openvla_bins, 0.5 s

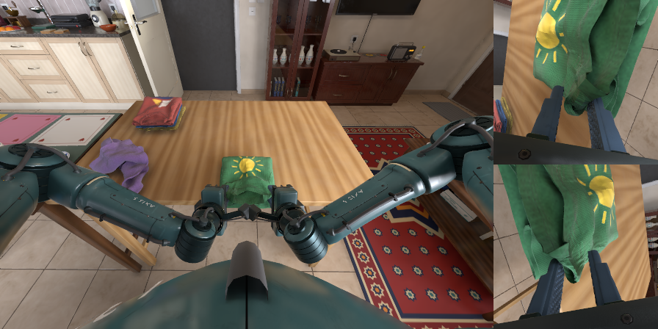R 73 87 526, -15 -23 96, 0 -97 -23, 28. L -63 86 527, 14 -23 96, 1 97 23, 28. Base. Head 0 45. Camera 1279, 0 -71 -71

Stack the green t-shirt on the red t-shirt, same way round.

128 137 121 128 128 128 65 128 136 121 128 128 128 64 128 128 128 128 128
